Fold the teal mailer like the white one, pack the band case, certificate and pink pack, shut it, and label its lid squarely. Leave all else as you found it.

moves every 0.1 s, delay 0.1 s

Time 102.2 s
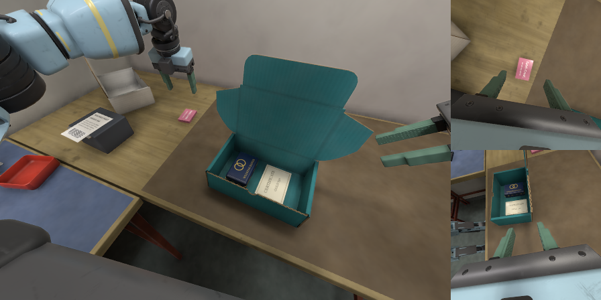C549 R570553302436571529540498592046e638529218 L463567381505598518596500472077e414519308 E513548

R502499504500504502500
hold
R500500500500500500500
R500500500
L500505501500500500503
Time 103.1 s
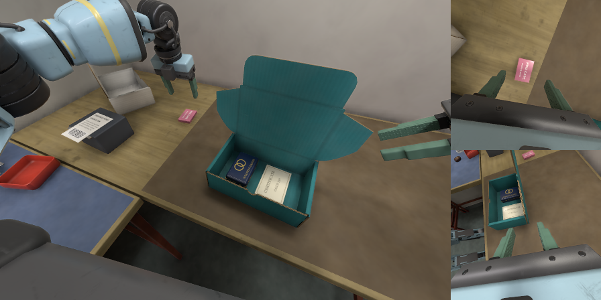C549 R571552304436569532545500589046e638529218 L463573381505598518596500472080e414522309 E513548

L500541501
L500534500500500500500
L500519500
L500508500
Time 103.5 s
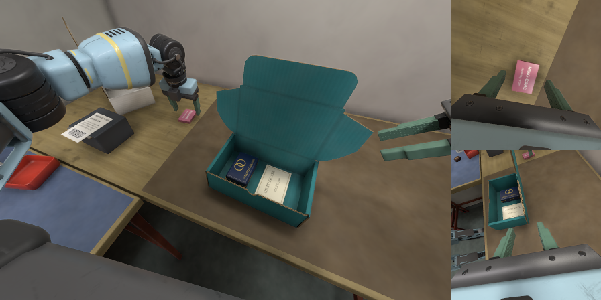C549 R571552304436569532545500589046e638529217 L463590381505599517596500471080e414530310 E513548

L500507500
L500506500
hold
hold
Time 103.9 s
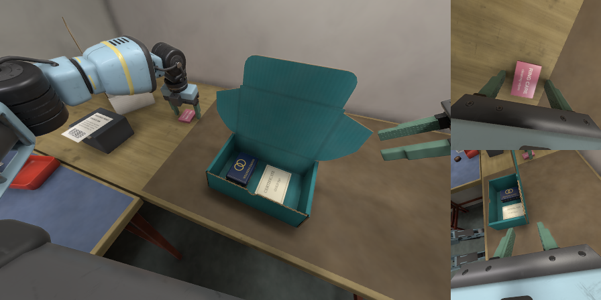C549 R571552304436569532545500589046e638529217 L463594381505598517596500471080e414532310 E513548

hold
hold
L500500500500500500497
L500500500500500500496
hold
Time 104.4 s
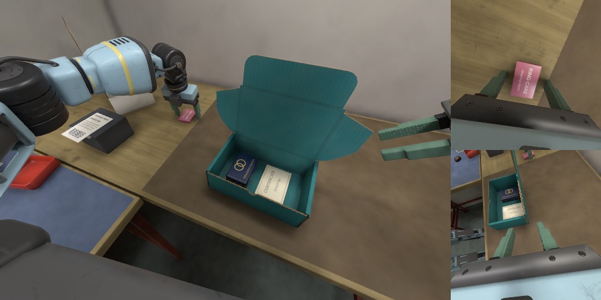C549 R571552304436569532545500589046e638529217 L463594381505598517596500471076e414532310 E513548

L500500500500500500497
hold
L500500500500500500497
hold
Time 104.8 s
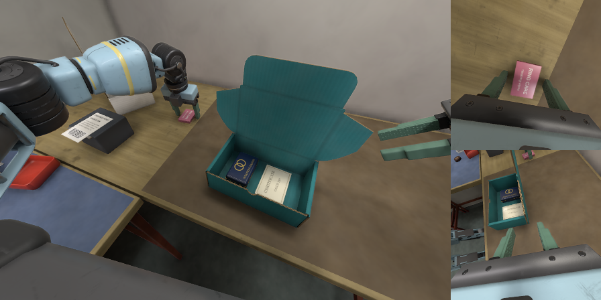C549 R571552304436569532545500589046e638529218 L463594381505598517596500471070e414532310 E513548

L500500500500500500497
hold
L500500500500500500497
hold
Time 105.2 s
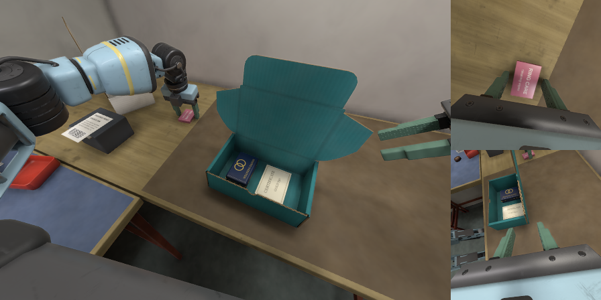C549 R571552304436569532545500589046e638529218 L463594381505598517596500471064e414532310 E513548

L500500500500500500497
hold
L500500500500500500497
hold
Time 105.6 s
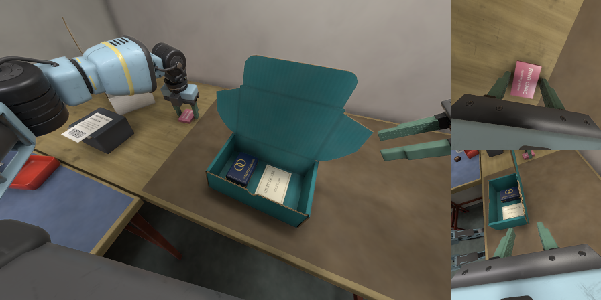C549 R571552304436569532545500589046e638529218 L463594381505598517596500471058e414532310 E513548

L500500500500500500497
hold
L500500500500500500497
hold
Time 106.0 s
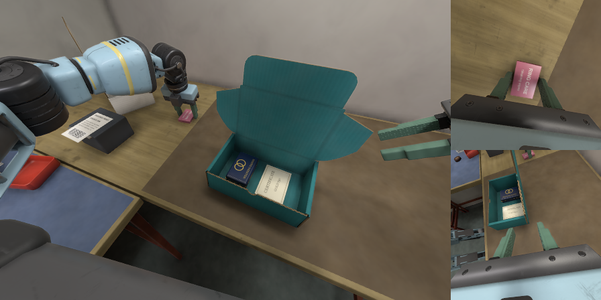C549 R571552304436569532545500589046e638529218 L463594381505598517596500471052e414532310 E513548

L500500500500500500497
hold
L500500500500500500497
hold
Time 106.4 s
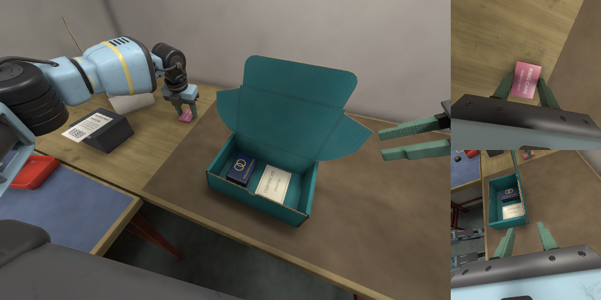C549 R571552304436569532545500589046e638529218 L463594381505598517596500471047e414532310 E513548

hold
L500500500500500500497
hold
L500497500
L500485500
L500469500
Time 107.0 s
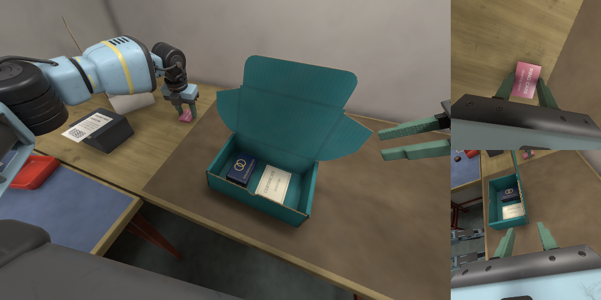C549 R571552304436569532545500589046e638529217 L463593381505598517596500471045e414532310 E513548

L500453498500501500500
L502445492500502500500
L508456474500503500500e486475492
L514475456500503500500e477481490
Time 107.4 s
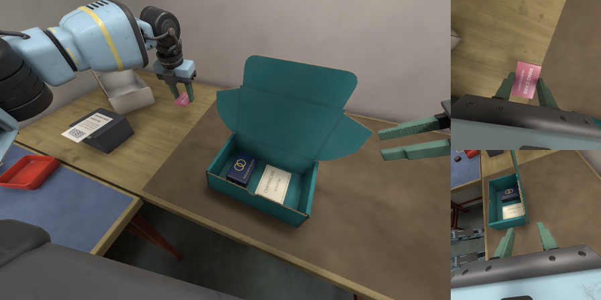C549 R571552304436569532545500589046e638529217 L464572379506598517595500469045e414523309 E513548

L512491445500504500500e471488488
L510498439499504500500
L507502437499504500500
L508501438500504500500
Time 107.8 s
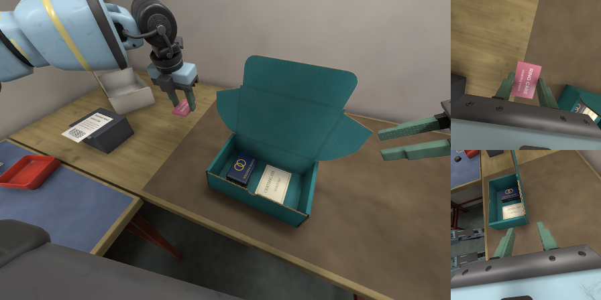C549 R571552304436569532545500589046e639529218 L469568354506598517593500464045e402517304 E513548

L523501446499504500500e498493497
L541500456499504500500e521490507
L554500464499504500500e537490513
L557500469499503500500e546491514
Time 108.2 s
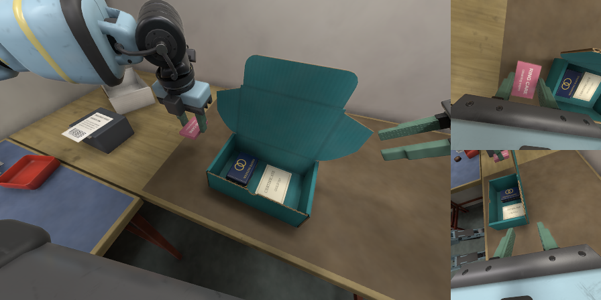C549 R571552304436569532545500589046e639529218 L482568332507598517591501458045e401514302 E513548

L558501470499502500500e551491512
L556503471
L545507477500501500500
L531511484
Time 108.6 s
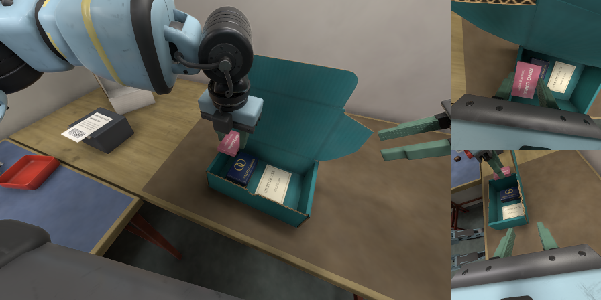C549 R571552304436569532545500589046e638529218 L506569319507598516590501456045e422510307 E513548

L516518492
L505524498
L500527500
L499525500
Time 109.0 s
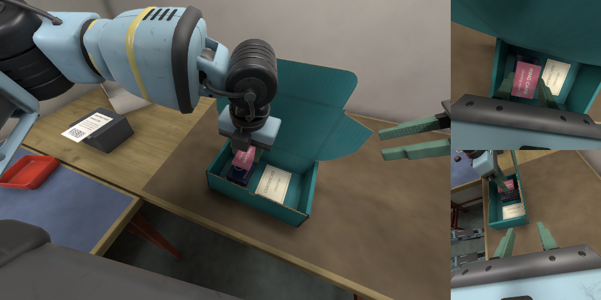C549 R571552304436569532545500589046e638529217 L512577316507598516589501455045e431514309 E513548

L500519500
L500511501
L500508500
L500507500
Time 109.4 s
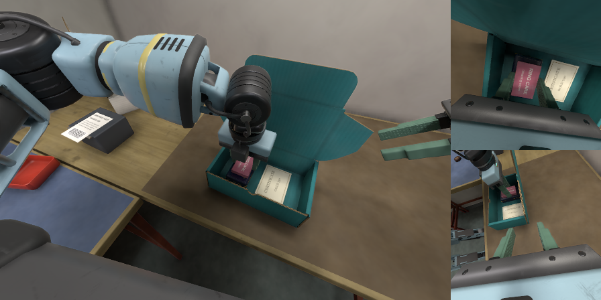C549 R571552304436569532545500589046e638529218 L512585316508598516589500455045e431518310 E513548

L500504500
hold
hold
L499504501500500500514
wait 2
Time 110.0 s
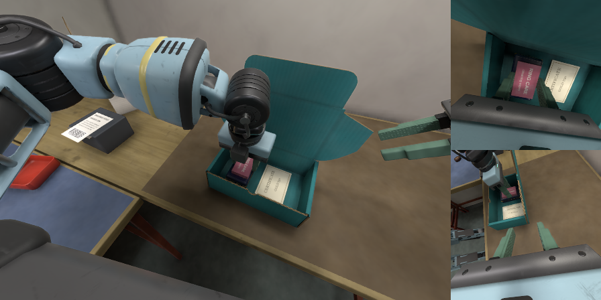C549 R571552304436569532545500589046e638529218 L512585316508598516589500455048e431519311 E513548

L500501500
L500497500500500500497e500495499
L500488500e500491498
L500480500e499488497
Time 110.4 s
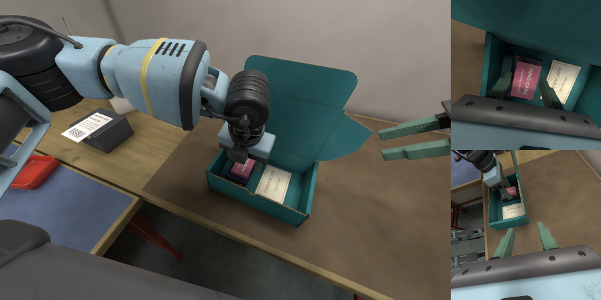C549 R571552304436569532545500589046e638529217 L512586316508598515589500455057e431519311 E513548

L500478500500500500497
L499478500
L497479500
L494480501
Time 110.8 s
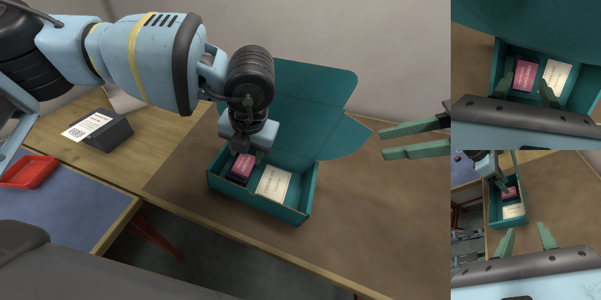C549 R571552304436569532545500589046e638529217 L512577316508598516589500455053e430514309 E513548

L492482502
L488484503
L484488503
L482491504
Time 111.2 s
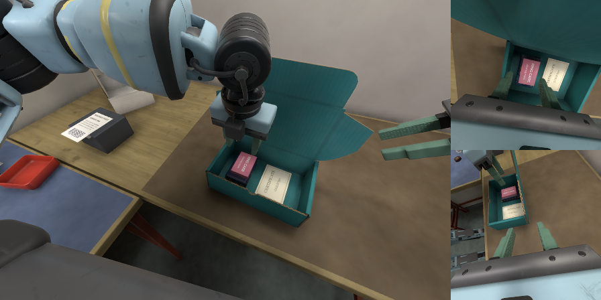C549 R571552304436569532545500589046e638529217 L508568317508598516589500455053e426510308 E513548

L480494504
L480496504
L480497505e482496495
L480497505498497500500e481498495
